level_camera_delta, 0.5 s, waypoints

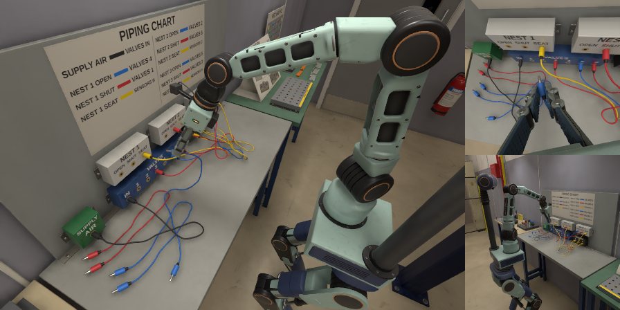R -124 470 532, -42 91 3, 10 1 100, 13. Base. Camera 696, 5 67 74, 100 -8 0

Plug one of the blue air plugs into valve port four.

R475534573501538501487 B500500500
